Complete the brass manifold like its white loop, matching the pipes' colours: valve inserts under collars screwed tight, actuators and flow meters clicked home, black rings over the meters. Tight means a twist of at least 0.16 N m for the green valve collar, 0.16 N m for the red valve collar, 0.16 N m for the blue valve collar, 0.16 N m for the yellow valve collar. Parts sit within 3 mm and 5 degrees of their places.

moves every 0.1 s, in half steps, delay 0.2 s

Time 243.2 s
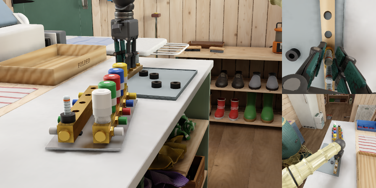C516 R484571591500600500419500559024e576485663

hold
hold
hold
hold
hold
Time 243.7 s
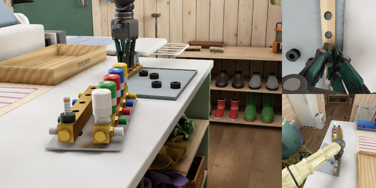C516 R485571591500600500419500559007e576485663

R500482500
R499466498
R498458484
R493460466
R487464439499498498500e471482464
R482468415500494500500e457484450
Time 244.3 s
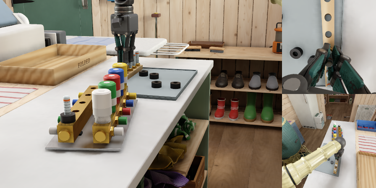C516 R484565590499600500419500559007e576482662

R479474401500490500500e450482438
R481478396500488500500e448482432
R478480395500486500500e449486430
R478482395498486501500e450490427
R478484393498488501500e452492426
